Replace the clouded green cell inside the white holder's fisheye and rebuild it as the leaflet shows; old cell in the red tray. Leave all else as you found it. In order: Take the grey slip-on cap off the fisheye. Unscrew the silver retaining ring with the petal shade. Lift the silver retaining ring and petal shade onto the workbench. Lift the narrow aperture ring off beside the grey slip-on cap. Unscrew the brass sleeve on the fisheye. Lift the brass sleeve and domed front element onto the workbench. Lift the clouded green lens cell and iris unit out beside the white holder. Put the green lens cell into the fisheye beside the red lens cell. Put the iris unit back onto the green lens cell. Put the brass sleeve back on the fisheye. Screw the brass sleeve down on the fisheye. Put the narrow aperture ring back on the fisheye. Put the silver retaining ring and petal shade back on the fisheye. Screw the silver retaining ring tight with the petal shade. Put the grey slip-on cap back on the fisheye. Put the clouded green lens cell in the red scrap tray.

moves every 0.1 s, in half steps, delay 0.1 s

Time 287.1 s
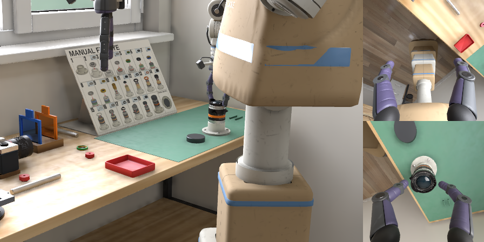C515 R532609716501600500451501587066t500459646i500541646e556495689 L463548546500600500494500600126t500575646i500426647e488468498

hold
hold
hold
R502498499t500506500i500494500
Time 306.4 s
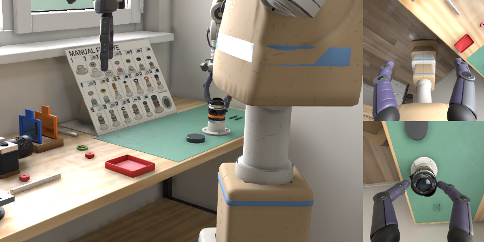C515 R532609715500600499437501577058t500462646i500537647e547490689 L463548546500600500494500600126t500575646i500426647e488468498

R502496499502502499500t500501500i500498500
R503496498502490499500t500504499i500493499
R503498498500452500500t500508498i500488497
R502498499500410500500t500509498i500485497
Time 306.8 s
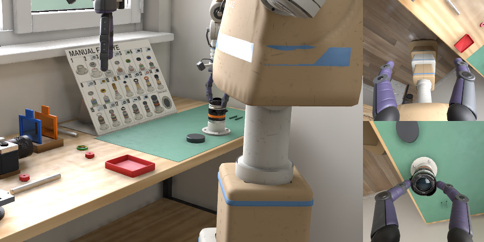C515 R531609715501600500444501583053t500466646i500535647e547490689 L463548546500600500494500600126t500575646i500426647e488468498

R502496499500386500500
R502496496500382500500t500509498
R502496496500384500500
R502496496500382500500
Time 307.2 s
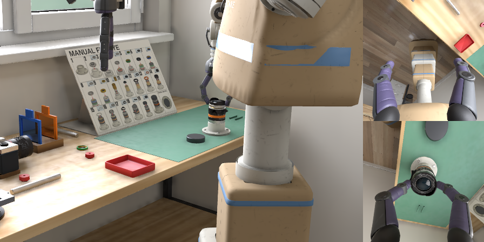C515 R532609715501600500404501526050t500467646i500534646e544489689 L463548546500600500494500600126t500575646i500426647e488468498

R502496496498386501500
R502496496500382500500
R502496496500384500500
R502496496500384500500
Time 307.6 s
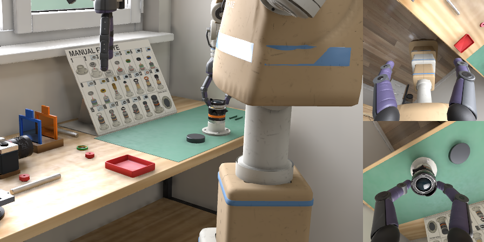C515 R532609715501600500416501446050t500467646i500534646e541488689 L463548546500600500494500600126t500575646i500426647e488468498

R502496499500384500500
R503496498500384500500
R503496498500384500500
R502496499500386500500
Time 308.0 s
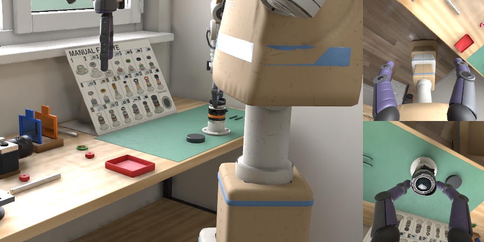C515 R531609715501600500484500401050t500466646i500533646e537487689 L463548546500600500494500600126t500575646i500426647e488468498

R502496499500386500500
R503496498501382502500
R503496498501382502500
R502496499500384500500
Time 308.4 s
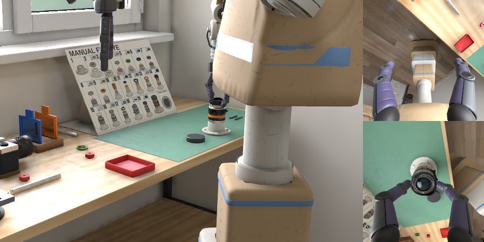C515 R532609715500600500562500421050t500466646i500533646e534487689 L463548546500600500494500600126t500575646i500426647e488468498

R502496499500384500500
R502496499500384500500
R502496499500384500500
R502494499500386500500
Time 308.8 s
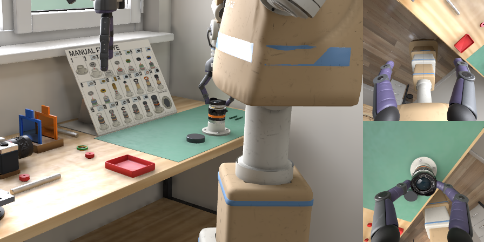C515 R531609716500600500600500493050t500466646i500533646e531487688 L463548546500600500494500600126t500575646i500426647e488468498

R502494499501384502500
R503494498501390502500
R502494496500428500500
hold
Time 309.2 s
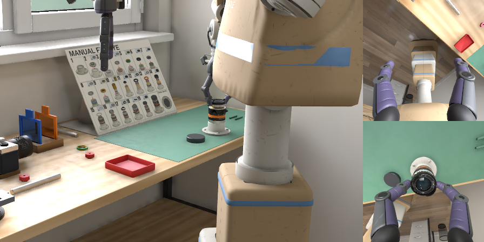C515 R532608716499600500573500568050t500466646i500533646e527487688 L463548546500600500494500600126t500575646i500426647e488468498

hold
hold
Rt500512498i500483496
Rt500519495i500473492
Rt500523493i500468489e515502503
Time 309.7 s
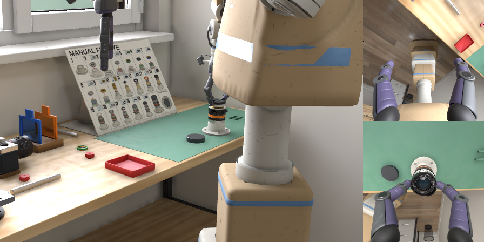C515 R531608715500600500565500576050t500467646i500533646e527487688 L463548546500600500494500600126t500575646i500426647e488468498

Ri500467489
R503492498500502500500t500523494e517496502
R504484499500506500500i500466489
R500470497501512502500
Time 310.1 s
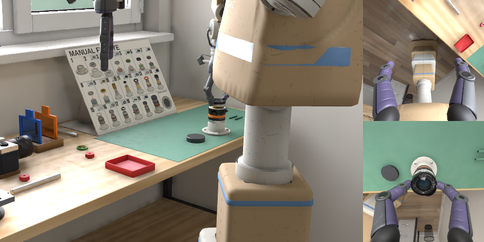C515 R532608715500600500566500575049t500468645i500533646e529487688 L463548546500600500494500600126t500575646i500426647e488468498

R499458493501520502500
R492458483500526500500
R485468474500528500500
R473482458500530500500e503476490
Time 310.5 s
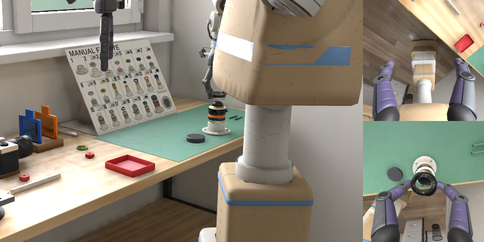C515 R531601714499600500575500566049t500468646i500533646e529480686 L463548546500600500494500600126t500575646i500426647e488468498

R459490441500536500500
R450496425500542500500
R440498412500548500500
R436496408498550501500
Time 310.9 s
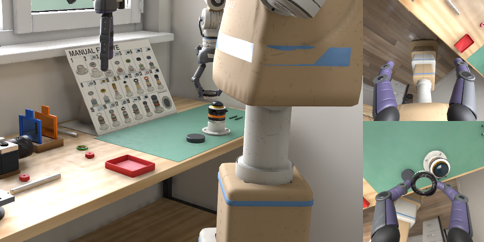C515 R522599703499600501589500545049t500468646i500533646e529475684 L463548546500600500494500600126t500575646i500426647e488468498

R435496406497552500500
R439498411499550498500
R439500411500550500500 L503498498
R445506419500548500500t500522494i500467489
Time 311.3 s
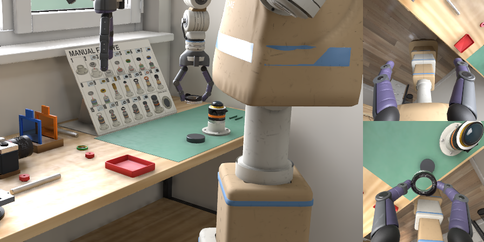C515 R509599685500600501599500511049t500468646i500533646e527475684 L463548546500600500494500600126t500575646i500426647e488468498

R456516433498546501500
R469532453498544501500
R479548466500544500500
R487566480500544500500
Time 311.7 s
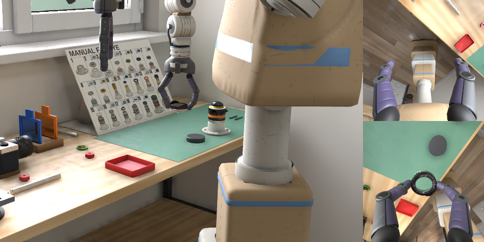C515 R499604671500600500597500478049t500468646i500533646e525487687 L463548546500600500494500600126t500575646i500426647e488468498

R495582491500544500500
R502586496501542502500
R503576498501538502500
R503558498501530502500
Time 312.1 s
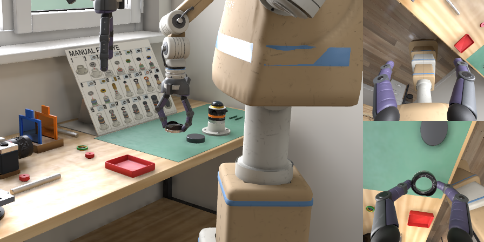C515 R497620669500600500586500448049t500468646i500533646e531513690 L463548546500600500494500600126t500575646i500426647e488468498

R503540498501520502500
R503528498503512500500
R500518497t500521494i500468490
R502510499t500510498i500484497
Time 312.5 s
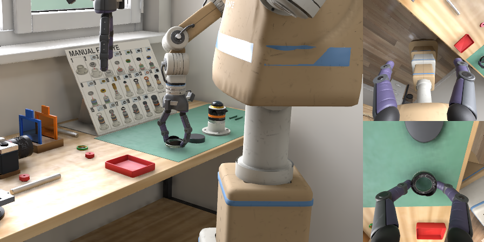C515 R497630668500600500576500435049t500468646i500533646e534525688 L463548546500600500494500600126t500575646i500426647e488468498

Rt500499500i500500501
Rt500498500i500502500
Rt500496500i500504500
Rt500492500i500507499
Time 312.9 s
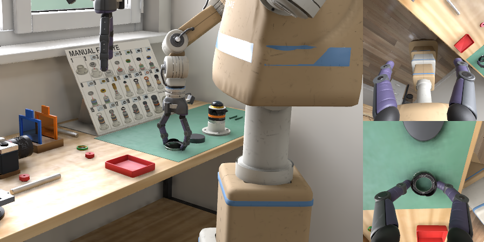C515 R497632668500600501576500435054t500465646i500535647e535527687 L463548546500600500494500600126t500575646i500426647e488468498

hold
Rt500496500i500503500
hold
hold
R502488499500502500500t500497500i500503500
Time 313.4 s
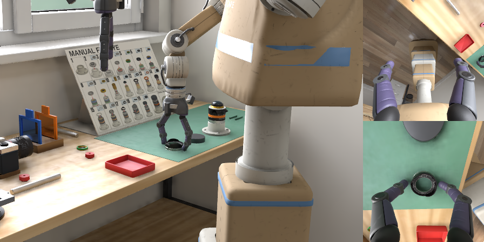C515 R497632668500600501576500435066t500458646i500541646e535527687 L463548546500600500494500600126t500575646i500426647e488468498

R502476499498506501500
R503458498498514501500t500497500i500503500
R502440499500522500500
R500418500500528500500
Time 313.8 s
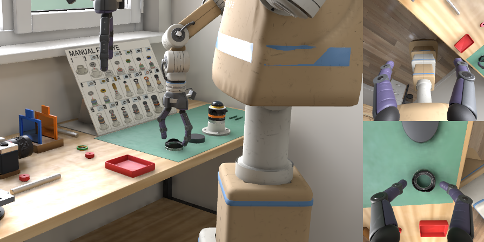C515 R497626668500600500571501430072t500455646i500544646e534522688 L463548546500600500494500600126t500575646i500426647e488468498

R500404500500532500500
R508410504499534498500
R515422513499534498500
R525438529497534500500
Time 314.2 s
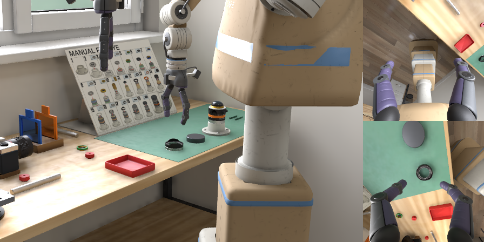C515 R498609669500600501553501415073t500455646i500544646e525498689 L463548546500600500494500600126t500575646i500426647e488468498

R535452541498534501500
R545472559500536500500
R556484573500538500500
R564494582500538500500
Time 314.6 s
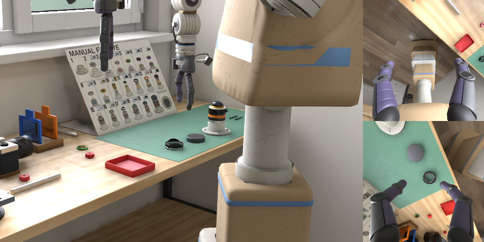C515 R505601679500600500530500405073t500455646i500544646e525480685 L463548546500600500494500600126t500575646i500426647e488468498

R567496587500538500500
R570496590500540500500
R567496587500540500500
R565496584500538500500
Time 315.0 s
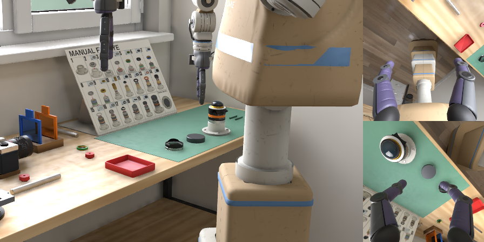C515 R518601698500600500502500400073t500455646i500544646e530476685 L463548546500600500494500600126t500575646i500426647e488468498

R559498576502534499500
R548500562502528499500
R537504545503524500500
R525516529501520502500
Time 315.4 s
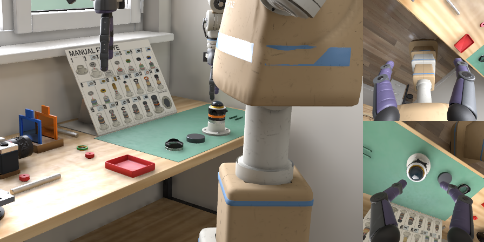C515 R529601712501600499480500402073t500455646i500544646e534479686 L463548546500600500494500600126t500575646i500426647e488468498

R514532515500520500500
R506552505500518500500
R503564500503516500500
R503562498503510500500
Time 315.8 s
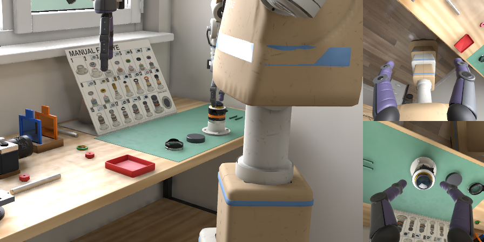C515 R532610716500600499466499406073t500455646i500544646e535486689 L463548546500600500494500600126t500575646i500426647e488468498

R502552496
R500536497
R502520499
R502508499
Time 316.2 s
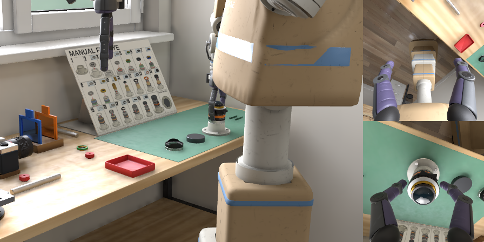C515 R531620716500600500463500407073t500455646i500544646e535497690 L463548546500600500494500600126t500575646i500426647e488468498

hold
hold
Rt500506500i500494500
Rt500512500i500488500
Rt500512500i500488500
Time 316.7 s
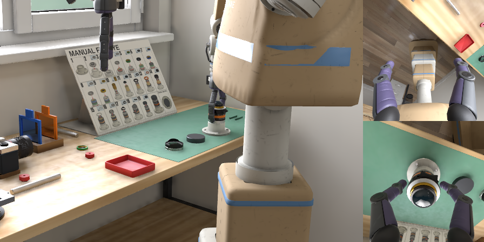C515 R531621716500600500463500407071t500456646i500543647e535499691 L463548546500600500494500600126t500575646i500426647e488468498

Rt500503500i500495500
Rt500505499i500491498
Rt500509498i500485497
Rt500510498
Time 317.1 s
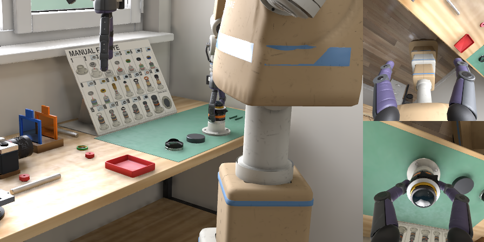C515 R531621716500600500463500407054t500464646i500535647e535498691 L463548546500600500494500600126t500575646i500426647e488468498

Rt500511498i500485497
Rt500511498
hold
Ri500485497
hold
R503490498
R503484498
